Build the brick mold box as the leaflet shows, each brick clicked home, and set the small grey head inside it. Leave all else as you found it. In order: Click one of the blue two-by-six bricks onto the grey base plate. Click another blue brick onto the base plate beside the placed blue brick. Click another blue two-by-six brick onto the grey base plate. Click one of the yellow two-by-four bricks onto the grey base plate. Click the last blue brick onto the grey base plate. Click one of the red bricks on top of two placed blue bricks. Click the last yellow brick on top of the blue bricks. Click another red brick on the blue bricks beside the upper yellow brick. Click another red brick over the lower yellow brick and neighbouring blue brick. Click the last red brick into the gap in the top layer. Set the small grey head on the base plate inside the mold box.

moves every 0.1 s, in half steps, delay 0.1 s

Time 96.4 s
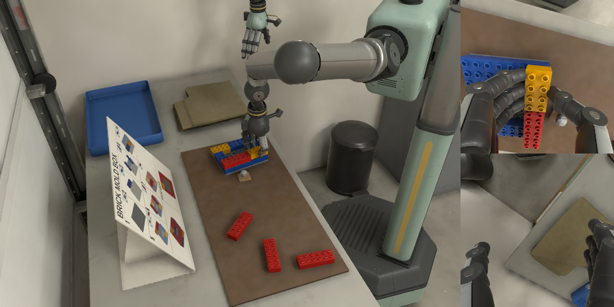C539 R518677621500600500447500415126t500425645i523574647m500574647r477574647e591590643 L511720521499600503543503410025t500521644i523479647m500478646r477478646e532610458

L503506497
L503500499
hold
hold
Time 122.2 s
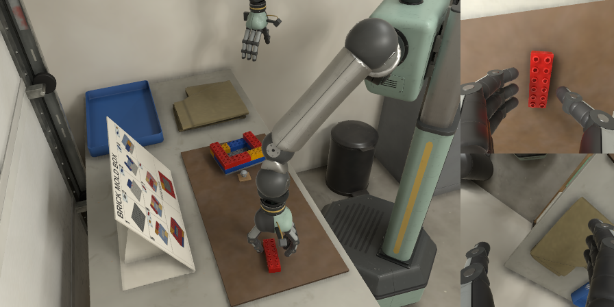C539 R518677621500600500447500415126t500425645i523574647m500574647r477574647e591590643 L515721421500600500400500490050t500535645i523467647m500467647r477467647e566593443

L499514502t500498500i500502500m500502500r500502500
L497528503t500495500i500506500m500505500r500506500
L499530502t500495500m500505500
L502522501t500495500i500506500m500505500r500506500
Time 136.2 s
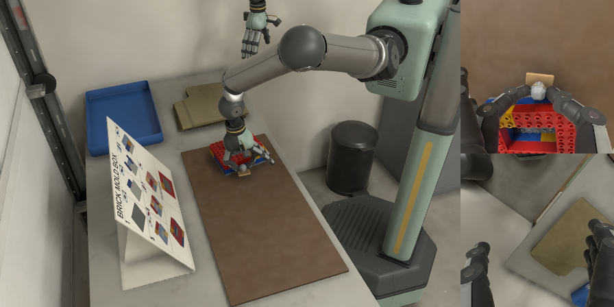C539 R518677621500600500447500415126t500425645i523574647m500574647r477574647e591590643 L498715502510599502403510478018t500520644i523410639m500485646r477413641e537599460

L496454574499482502500
L491484594499476502500i500504502
L489498595500476500500i500504502r500496497
L492504579500480500500i500505502
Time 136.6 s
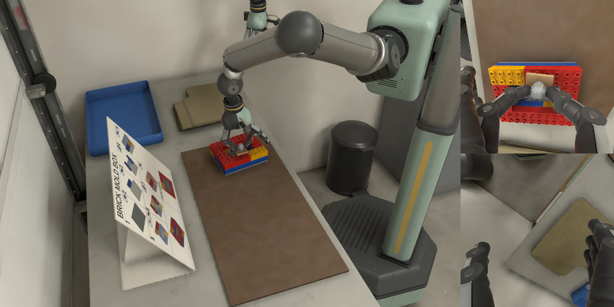C539 R518677621500600500447500415126t500425645i523574647m500574647r477574647e591590642 L496710520509600503407509464018t500520644i523416643m500485646r477416643e531596470

L496510551502488501500
L502508526502494501500i500504502
hold
L502498501
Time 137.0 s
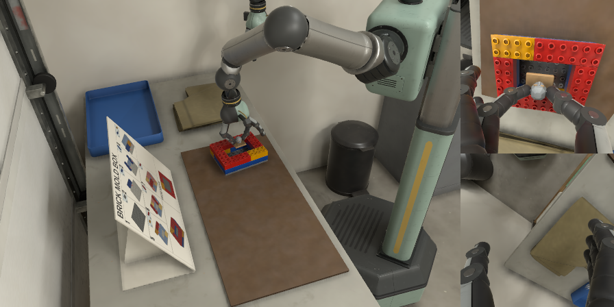C539 R518677621500600500447500415126t500425645i523574647m500574647r477574647e591590643 L496711528509600504410510458018t500520644i523421645m500485646r477416643e528597475

L502498501501500503500
hold
hold
Li500493496r500497498
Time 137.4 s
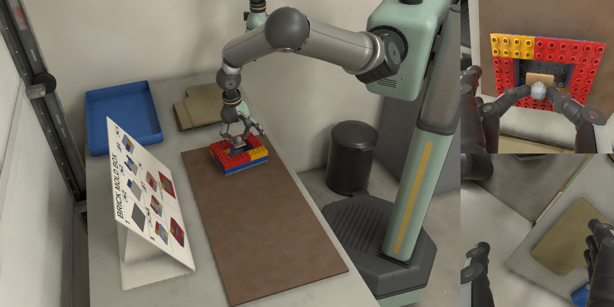C539 R518677621500600500447500415126t500425645i523574647m500574647r477574647e591590643 L496711528508600504410509458018t500520644i523422645m500485646r477416643e528597474

hold
Li500493496
Li500493496r500497498
Li500493496
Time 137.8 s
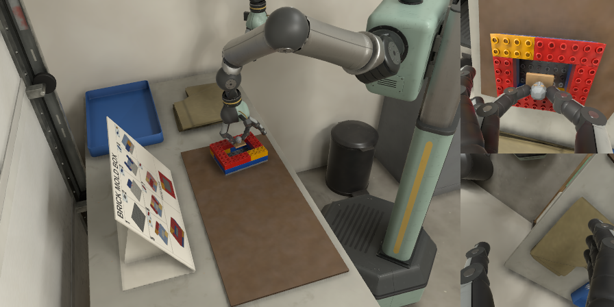C539 R518677621500600500447500415126t500425645i523574647m500574647r477574647e591590643 L496711528508600504410509458018t500520644i523414641m500485646r477417644e528597474

Li500493496
Li500494496r500497498
Li500494496
hold
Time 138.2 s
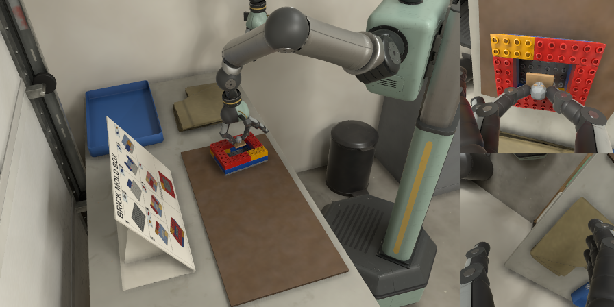C539 R518677621500600500447500415126t500425645i523574647m500574647r477574647e591590643 L496711528508600504410509458018t500520644i523406636m500485646r477418644e528597474

hold
L502514501
L502532501503500499500
L504544501
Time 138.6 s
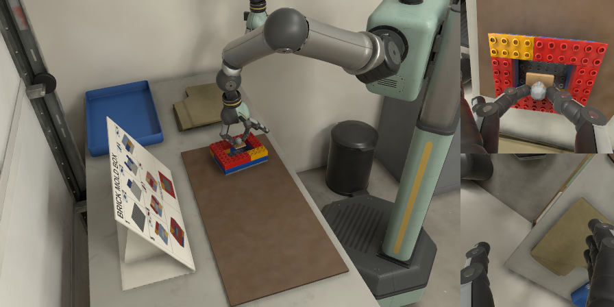C539 R518677621500600500447500415126t500425645i523574647m500574647r477574647e591590643 L496715528508600505410510458018t500520644i523404634m500485646r477419645e526599474

L502542501
L502532501
L504518501
L503510499i500496496
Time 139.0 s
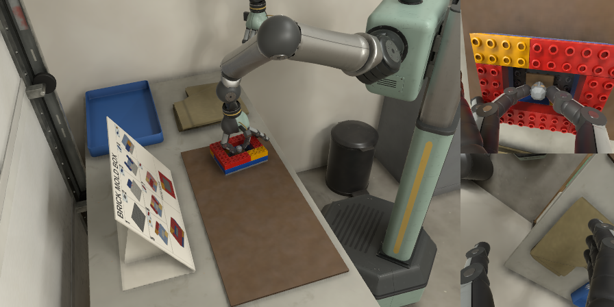C539 R518677621500600500447500415126t500425645i523574647m500574647r477574647e591590643 L496722528509599506410510459018t500520644i523404634m500485646r477417643e524602476

L503508499r500497498
Li500495496
Li500496497r500497498
Li500497498
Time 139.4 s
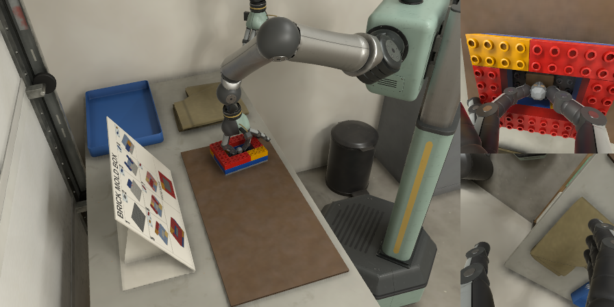C539 R518677621500600500447500415126t500425645i523574647m500574647r477574647e591590642 L496723528509599506410511458018t500520644i523398629m500485646r477414642e523603476

Li500498498r500497498
Lt500492498i500499499m500511496r500498499
L502498501t500497499i500501501m500504499r500499500
L502496501t500501500m500499500
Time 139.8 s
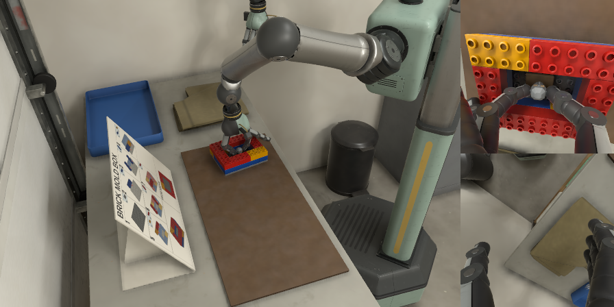C539 R518677621500600500447500415126t500425645i523574647m500574647r477574647e591590642 L496724528509599506410510458019t500521645i523398630m500484646r477413641e523603476

Lr500501500
Lt500501500r500501501
Lt500501500m500500499r500503502
L502494501t500503500m500498500r500502501
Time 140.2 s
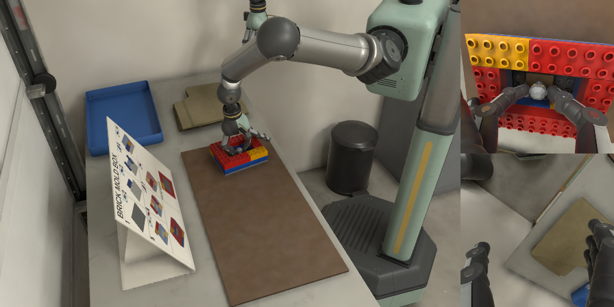C539 R518677621500600500447500415126t500425645i523574647m500574647r477574647e591590643 L495723528509599506410510458022t500522645i523398629m500482646r477414642e523603476

L502486501r500499500
L502474501m500498500r500501501
L504456501t500500499m500497500r500495497
L504440501t500499500r500489492
